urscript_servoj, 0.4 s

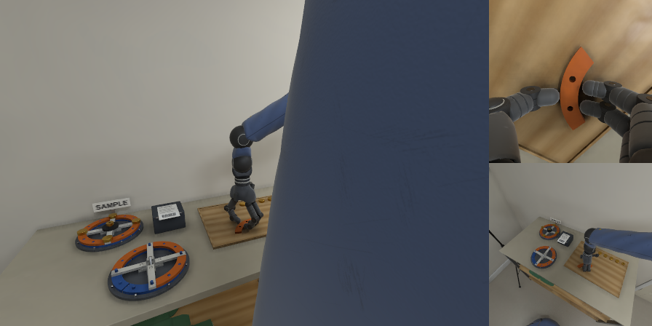R joints 99 31 -127 101 -58 2 -45, 748 -191 12, -1 0 -100, -92 -38 1, 29, tips 0 -27 159, 15 25 160, -15 25 160. Torso joints 817. Base. Camera 64 229 491, 82 -51 -26, -53 -85 -1
servoj([1.7353, 0.5444, -2.2087, 1.7638, -1.0117, 0.0376, -0.7793])
rq_move(206)
set_thumb([0.000, -0.027, 0.159])
set_index([0.015, 0.025, 0.160])
set_middle([-0.015, 0.025, 0.160])
set_torso([0.817])
set_base([0.000, 0.000, 0.0000])

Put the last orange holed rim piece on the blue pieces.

servoj([1.7333, 0.5438, -2.2086, 1.7639, -1.0100, 0.0348, -0.7793])
rq_move(223)
set_thumb([0.000, -0.020, 0.159])
set_index([0.015, 0.021, 0.160])
set_middle([-0.015, 0.020, 0.160])
set_base([0.000, 0.000, 0.0003])
